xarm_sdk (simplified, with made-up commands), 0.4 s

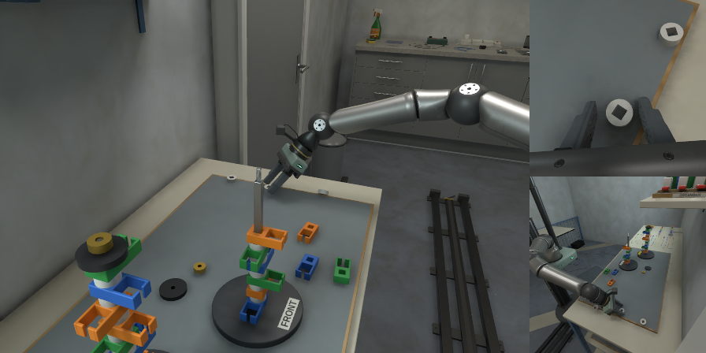R 782 -195 32, 56 32 -77, 50 -87 0, 46. Base. Camera 496 734 566, 27 -84 -46, -95 -32 2
arm.set_servo_cartesian([781.6, -194.9, 31.8, 180.0, -40.0, 29.8])
arm.set_gripper_position(359)
base.move(0.0, 0.0, 0.0)

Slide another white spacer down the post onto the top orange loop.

arm.set_servo_cartesian([781.8, -195.4, 30.5, 179.9, -40.0, 29.8])
arm.set_gripper_position(50)
base.move(0.0, -0.2, 0.0)
